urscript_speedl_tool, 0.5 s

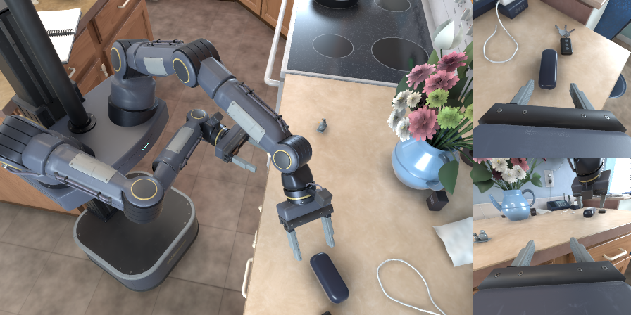R 69 770 581, 83 5 -55, -55 0 -83, 72. L 176 730 299, 26 74 -62, -92 0 -38, 73. Camera 791, 0 80 60, 100 0 0

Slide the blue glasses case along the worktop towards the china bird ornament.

speedl(in_tool([0.000, 0.000, 0.000, 0.00, 0.00, 0.00]), a=5) # right
rq_move(88) # right
speedl(in_tool([0.000, -0.012, 0.062, 0.00, 0.08, 0.00]), a=5) # left
rq_move(86) # left
